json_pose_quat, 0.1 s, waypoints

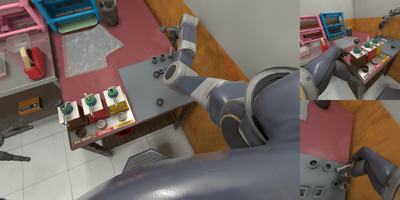R 677 -399 129, 0 1 -100, 97 -25 0, 0, tips 15 34 124, 17 53 126, 7 43 73, -10 41 65, -22 39 59. L 349 373 192, 4 -61 -79, -92 28 -26, 96, tips 15 12 123, 21 -106 124, 4 -106 125, -13 -107 122, -28 -104 102. Base. Head -22 64. Camera 91 -22 763, 40 -16 -90, -37 -93 0
{"right": {"position": [0.677, -0.399, 0.129], "rotation": [0.004, -0.789, -0.614, -0.002], "gripper": 0.000, "thumb": [0.015, 0.034, 0.124], "index": [0.017, 0.053, 0.126], "middle": [0.007, 0.043, 0.073], "ring": [-0.010, 0.041, 0.065], "little": [-0.022, 0.039, 0.059]}, "left": {"position": [0.349, 0.373, 0.192], "rotation": [0.164, 0.530, -0.784, 0.278], "gripper": 0.096, "thumb": [0.015, 0.012, 0.123], "index": [0.021, -0.106, 0.124], "middle": [0.004, -0.106, 0.125], "ring": [-0.013, -0.107, 0.122], "little": [-0.028, -0.104, 0.102]}, "base": [0.000, 0.000, 0.000], "head": [-0.377, 1.118]}

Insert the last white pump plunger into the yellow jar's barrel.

{"right": {"position": [0.677, -0.398, 0.135], "rotation": [0.002, -0.789, -0.614, -0.004], "thumb": [0.016, 0.042, 0.123], "index": [0.017, 0.046, 0.123], "middle": [0.007, 0.043, 0.068], "ring": [-0.010, 0.041, 0.061], "little": [-0.021, 0.040, 0.056]}, "left": {"position": [0.349, 0.374, 0.192]}, "base": [0.000, 0.000, -0.001], "head": [-0.372, 1.115]}
